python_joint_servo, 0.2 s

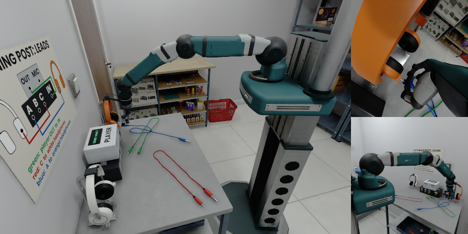R joints 3 80 45 50 75, 738 0 49, -6 59 -81, 21 -78 -58, 0, tips 20 35 106, 23 55 107, 6 45 63. Torso joints 809. Base. Camera 362 788 594, 10 -85 -51, -99 -9 -4
arm.servo_j([0.054, 1.394, 0.792, 0.873, 1.310])
arm.gripper.move(0.000)
arm.move_thumb(0.020, 0.035, 0.106)
arm.move_index(0.023, 0.055, 0.107)
arm.move_middle(0.006, 0.045, 0.063)
torso.move(0.809)
base.move(0.000, 0.000, 0.000)

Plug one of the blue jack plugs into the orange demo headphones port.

arm.servo_j([0.053, 1.401, 0.774, 0.883, 1.311])
arm.move_thumb(0.023, 0.048, 0.099)
arm.move_index(0.022, 0.042, 0.098)
arm.move_middle(0.006, 0.044, 0.063)
